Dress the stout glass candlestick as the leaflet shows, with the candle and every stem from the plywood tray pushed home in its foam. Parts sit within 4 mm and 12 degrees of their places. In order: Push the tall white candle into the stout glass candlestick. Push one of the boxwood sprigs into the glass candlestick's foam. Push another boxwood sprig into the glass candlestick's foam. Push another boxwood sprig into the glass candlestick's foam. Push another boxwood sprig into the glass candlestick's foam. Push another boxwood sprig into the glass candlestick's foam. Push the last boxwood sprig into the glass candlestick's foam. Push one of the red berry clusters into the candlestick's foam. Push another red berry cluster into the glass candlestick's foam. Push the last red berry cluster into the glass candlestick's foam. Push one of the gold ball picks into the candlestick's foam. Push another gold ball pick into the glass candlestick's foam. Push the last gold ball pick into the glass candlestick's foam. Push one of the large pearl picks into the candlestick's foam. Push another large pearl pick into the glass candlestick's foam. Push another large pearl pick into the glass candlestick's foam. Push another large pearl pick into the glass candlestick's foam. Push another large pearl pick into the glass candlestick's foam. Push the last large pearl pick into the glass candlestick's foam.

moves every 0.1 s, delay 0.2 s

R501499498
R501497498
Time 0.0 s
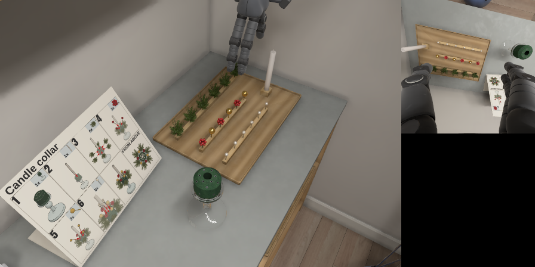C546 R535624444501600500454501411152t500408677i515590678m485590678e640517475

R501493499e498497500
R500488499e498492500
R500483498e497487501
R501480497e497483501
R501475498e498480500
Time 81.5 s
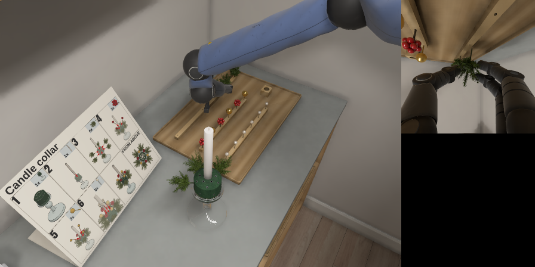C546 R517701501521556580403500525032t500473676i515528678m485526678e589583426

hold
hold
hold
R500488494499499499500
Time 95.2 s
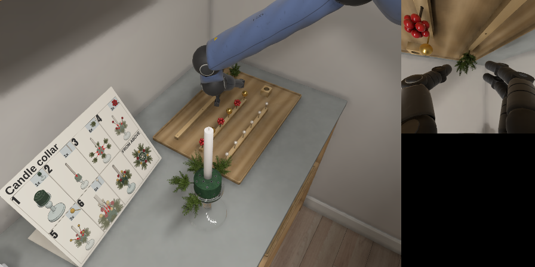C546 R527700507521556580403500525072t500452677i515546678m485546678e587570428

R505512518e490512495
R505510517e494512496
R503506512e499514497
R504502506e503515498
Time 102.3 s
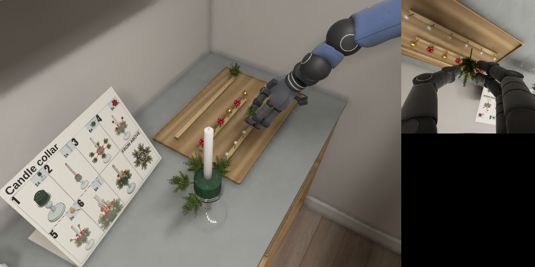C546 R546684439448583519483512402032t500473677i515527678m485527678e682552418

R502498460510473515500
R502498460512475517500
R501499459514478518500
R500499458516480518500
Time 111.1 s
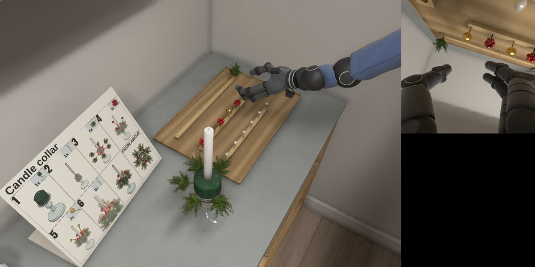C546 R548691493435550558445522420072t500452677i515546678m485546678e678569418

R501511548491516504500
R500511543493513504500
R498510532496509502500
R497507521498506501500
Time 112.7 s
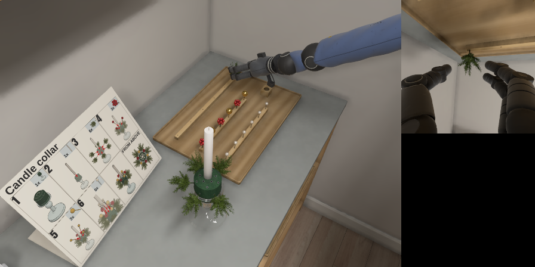C546 R546703528451556568419500442072t500452677i515546678m485546678e660585422

R494505507
R496502504
hold
R500498500
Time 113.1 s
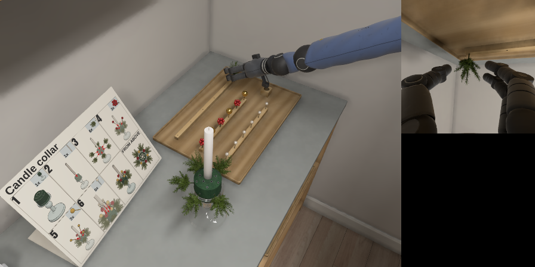C546 R542708533452556567419499442072t500452677i515546678m485546678e654590422

hold
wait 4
R500496499
hold
hold
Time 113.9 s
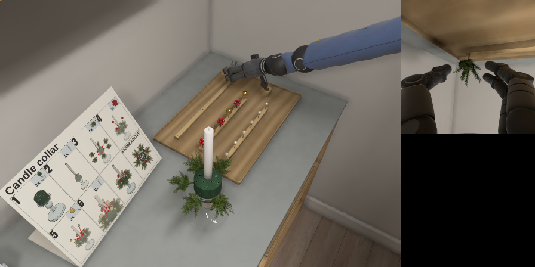C546 R542709534452556567419499442072t500452677i515546678m485546678e653591422

hold
Rt500505500i500495500m500495500
hold
Rt500505500i500495500m500495500
Rt500505500i500495500m500495500
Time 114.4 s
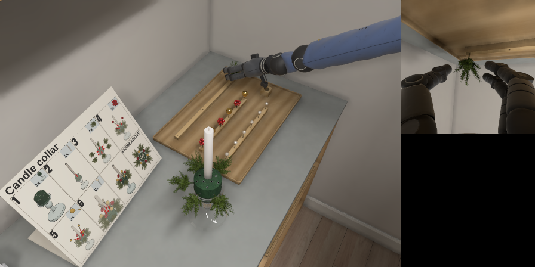C546 R542708534452556567419499442069t500454677i515545678m485544678e653591422

Rt500501500i500495500m500499500
Ri500495500
Rt500499500i500495500
Rt500501500i500499500
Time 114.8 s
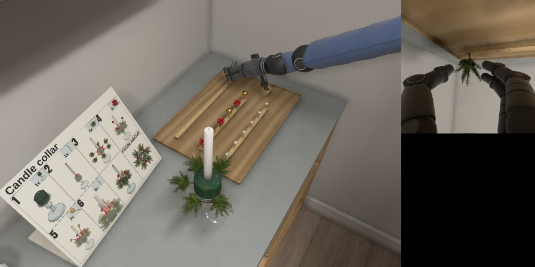C546 R542708534452556567419499442062t500456677i515539678m485542678e653591422

Rt500505499i500498499m500497499
Rt500508498i500497499m500495499
hold
Rt500507499i500496500
Rm500495500
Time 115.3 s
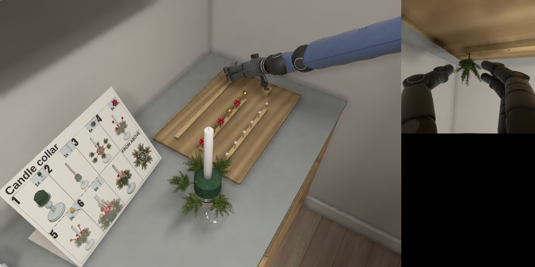C546 R542708534452556567419499442060t500457676i515538678m485541678e653591422

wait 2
R500496498
R500493498
R501489498
R501485498
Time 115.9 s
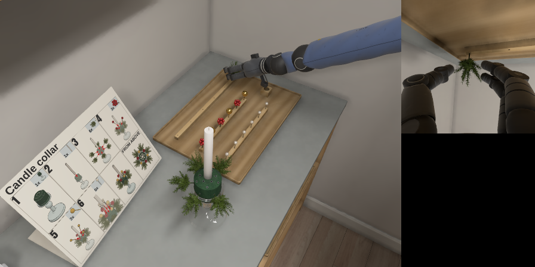C546 R542708534452556567419499442060t500457676i515537678m485541678e653591422

R500482499
R500480499t500507499i500495499m500495499
R500483498t500505499i500495499m500495499
R501487499t500501501i500497500m500497500
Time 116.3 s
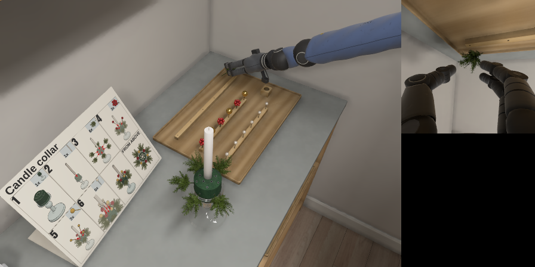C546 R542702534452556567419499442051t500463676i515535678m485537678e656588422

Rt500502502i500496501m500496501
Rt500502501i500497501m500497501
Rt500504500i500496500m500496500
Rt500505500i500495500m500495500
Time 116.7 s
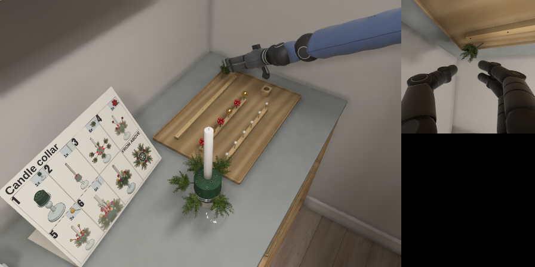C546 R542698534452556567419499442044t500465677i515530678m485533678e658585422

Rt500505500i500495500m500495500
Rt500505500i500495500m500495500
Rt500505500i500495500m500495500
Rt500505500i500495500m500495500
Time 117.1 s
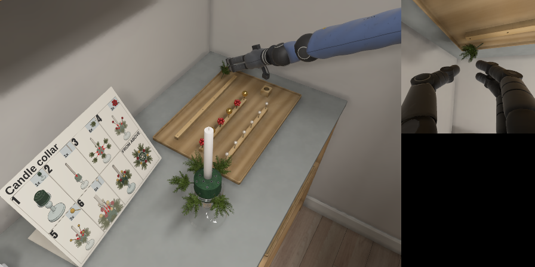C546 R542698534452556567419499442033t500471677i515525678m485528678e658585422

Rt500505500i500495500m500495500
Rt500505500i500495500m500495500
Rt500505500i500495500m500495500
Rt500505500i500495500m500495500
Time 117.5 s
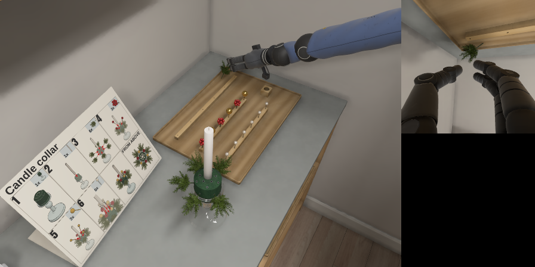C546 R542699534452556567419499442022t500477676i515520678m485522678e658585422

Rt500505500i500495500m500495500
Rt500505500i500495500m500495500
Rt500505500i500495500m500495500
Rt500505500i500495500m500495500
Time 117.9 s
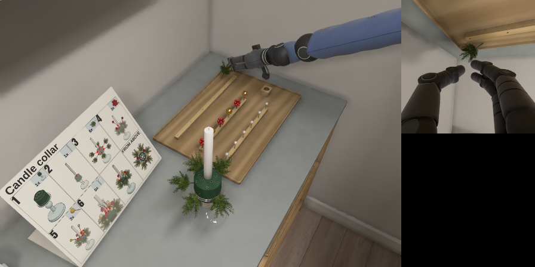C546 R542699534452556567419499442010t500483676i515514678m485517678e658585422

Rt500505500i500495500m500495500
R500497498t500505500i500496500m500495500
R498497496t500504500m500495500 B500498499
R495498493t500503499i500497499m500498499 B501496498
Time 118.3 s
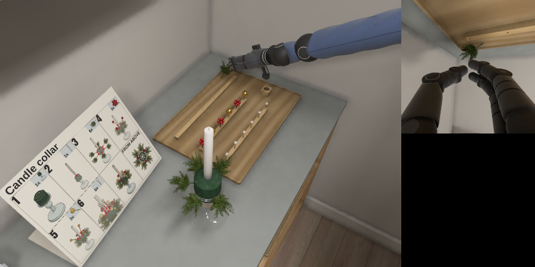C546 R542698534452556567419499442000t500489676i515509678m485511678e658585422

R492499491500499500500t500505498i500495498m500495498 B501493498
R489499489t500505498 B501491497
R487498487 B502489495
R486497485500499500500t500501500i500499500m500499500 B502487494
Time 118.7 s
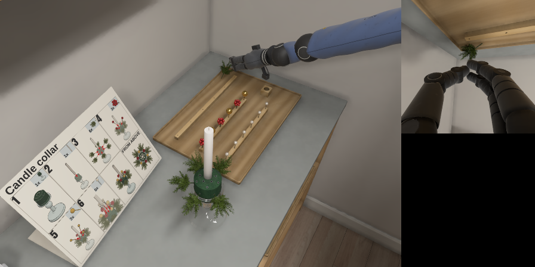C546 R541698534452556567419499442000t500492676i515506678m485507677e659585424

R484497483 B502486495
R483497482500499500500 B503485495
R482498481500499500500 B503485494
R482498482500498500500 B502485493
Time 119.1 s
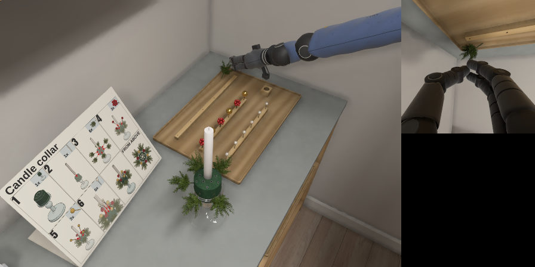C546 R542698534452557567418499442000t500492676i515506678m485507677e662586428

R482498482 B502485494
R484497483 B503486495
R485498484500499500500 B502487495
R487498487 B502489495
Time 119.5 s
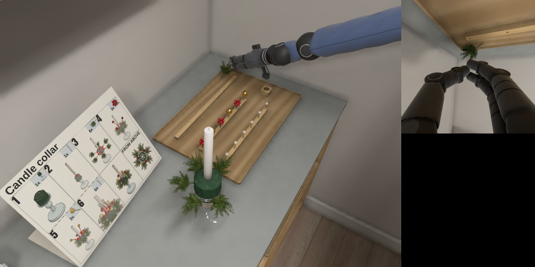C546 R541698534452557567418499442000t500492676i515506678m485507677e667588433

R490498488501499500500e493503501 B501491496
R493497491 B501493497
R496497494 B501496498
hold
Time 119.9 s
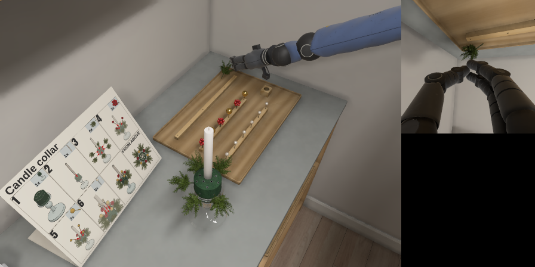C546 R542699534452556567418500442000t500492676i515506678m485507677e670589437

R499498498
hold
hold
hold
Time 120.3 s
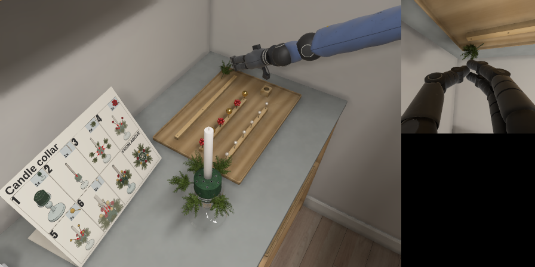C546 R542698534452556568418500442000t500492676i515506678m485507677e670589438

hold
hold
hold
hold
hold
